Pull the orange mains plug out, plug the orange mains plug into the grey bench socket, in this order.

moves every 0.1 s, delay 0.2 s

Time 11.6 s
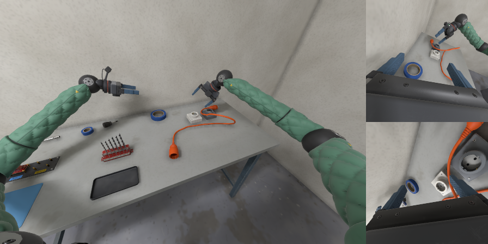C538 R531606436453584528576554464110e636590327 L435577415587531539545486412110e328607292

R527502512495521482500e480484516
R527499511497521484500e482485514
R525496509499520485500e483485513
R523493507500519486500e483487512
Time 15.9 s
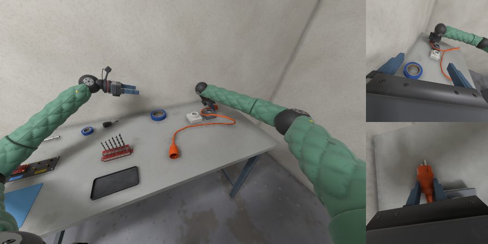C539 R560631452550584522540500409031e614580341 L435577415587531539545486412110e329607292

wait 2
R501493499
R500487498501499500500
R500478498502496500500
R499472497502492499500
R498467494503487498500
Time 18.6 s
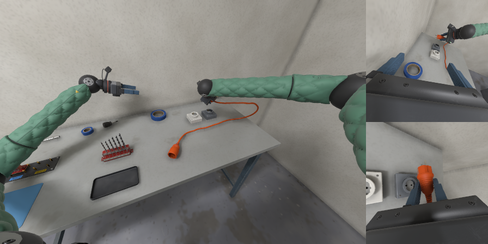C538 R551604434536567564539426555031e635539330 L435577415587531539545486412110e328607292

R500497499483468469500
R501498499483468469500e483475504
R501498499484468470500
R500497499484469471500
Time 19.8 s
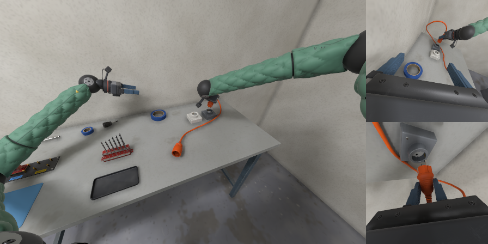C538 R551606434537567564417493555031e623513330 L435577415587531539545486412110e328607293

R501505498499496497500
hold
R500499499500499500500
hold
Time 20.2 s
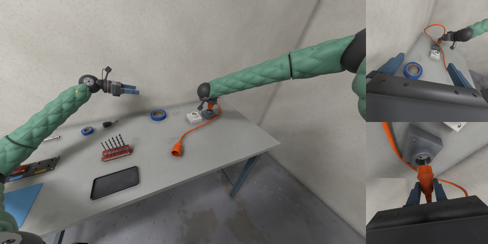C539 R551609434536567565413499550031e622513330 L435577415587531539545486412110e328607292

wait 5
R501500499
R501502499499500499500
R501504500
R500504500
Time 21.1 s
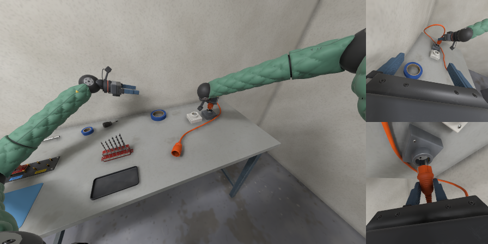C538 R551609434537567564413500550031e622514331 L435577415587531539545486412110e328607292

R500504499
R500503498
R500503498
R500504499
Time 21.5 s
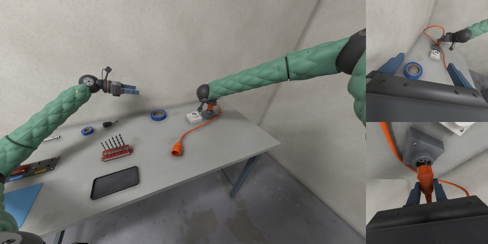C539 R551612434537567564413501550031e621515332 L435577415587531539545486412110e328607292

R501504499
R501504499
R501504499
R500504499
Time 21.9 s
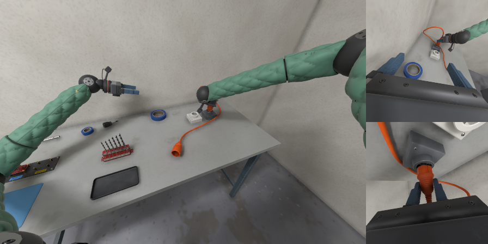C539 R551614435537567564413501550031e621516332 L435577415587531539545486412110e328607292

R500504499
R500504499500499500500
R501505499
R501505499
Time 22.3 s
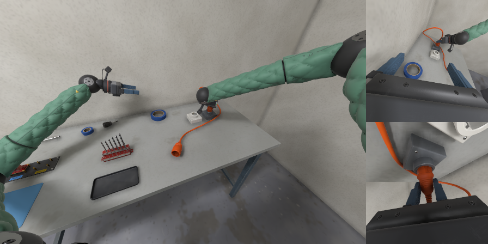C538 R551615435538567564413501550031e620517333 L435577415587531539545486412110e328607293

R501506499
R501505499
R501505499
R501505499
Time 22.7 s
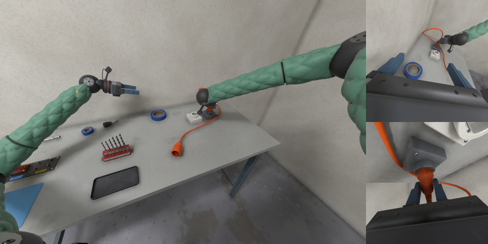C538 R551617435538567564413502550031e620518334 L435577416587531539545486412110e329607293

R501498499
hold
hold
hold
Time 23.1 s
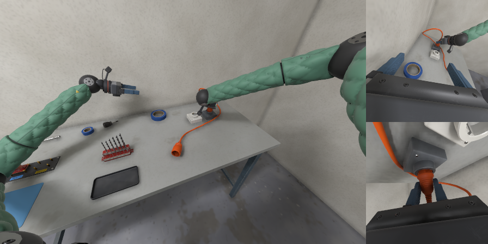C538 R551617435537567564413502549031e620518333 L435577416587531539545486412110e329607293

hold
L501498498
hold
R501501499500500500500
R501505499
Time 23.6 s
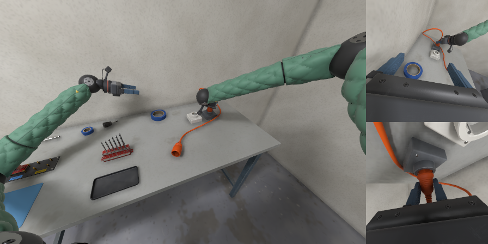C538 R551617434538568563413502550031e621518333 L435577415587531539545486412110e328607293

R501508499
R501512499
R501514500
R501516500
R502516500
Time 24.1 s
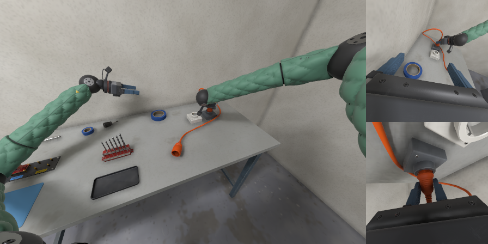C538 R551618435538566564413502550031e620519335 L435577416587531539545486412110e329607294

R502514499
hold
hold
hold
R502507500
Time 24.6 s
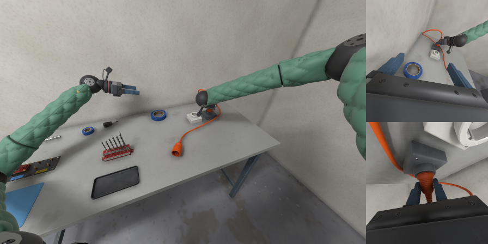C538 R551619435538566565413501550031e620520335 L435577416587531539545486412110e329607294

R502502500
R502498500
R502495500
hold
hold
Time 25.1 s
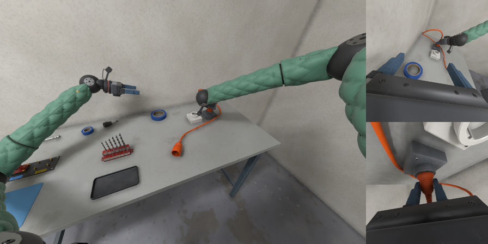C538 R551618434537568563413502550031e620519334 L435577416587531539545486412110e329607293

hold
hold
R501498498500500500500
hold
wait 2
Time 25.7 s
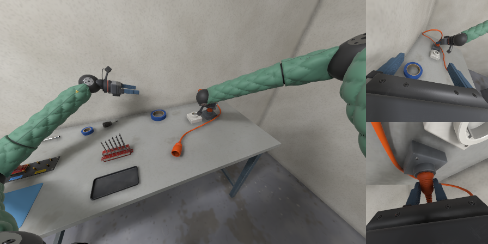C539 R551619434537568563413501550031e621519333 L435577415587531539545486412110e328607292

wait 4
R501498499500500500531
hold
hold
hold
R500500499500500500506
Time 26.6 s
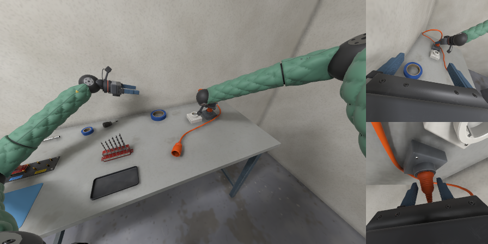C538 R551618434537568563413501550062e621519334 L435577415587531539545486412110e328607293

R498496495501500499500
R496491489501499499511
R492487483
R489486479
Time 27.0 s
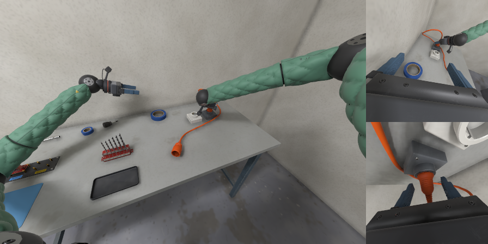C539 R550618433538568563413502550078e620518333 L435577415587531539545486412110e328607292

R486484474
R484482471499501501500
R484481470498501501500
R484482471498500501500
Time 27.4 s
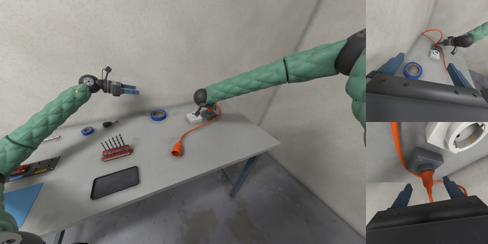C538 R545612424537568564413502549079e620513331 L435577415587531539545486412110e328607293

R487485476
R491488482e493493501
R496494490
R499497495499500500500
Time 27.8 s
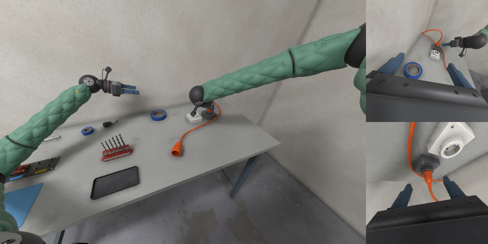C538 R538605413537569562413502549079e620508330 L435577415587531539545486412110e329607293

hold
hold
hold
hold
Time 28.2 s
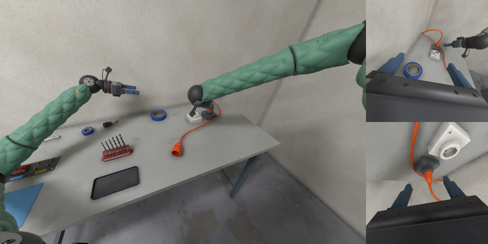C538 R538605412537570561413502549079e620508329 L435577416587531539545486412110e329607293

hold
hold
hold
hold
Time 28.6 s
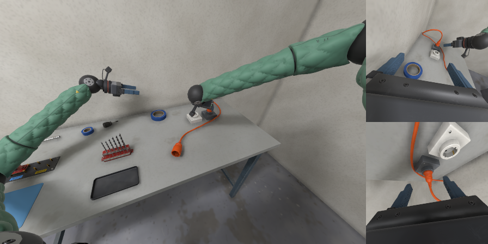C538 R538605412537570561413502549079e619508330 L435577415587531539545486412110e329607293

hold
hold
hold
hold
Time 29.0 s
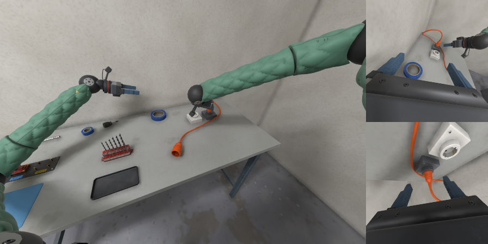C538 R538605412537570561413502549079e619508329 L435577415587531539545486412110e329607293

done
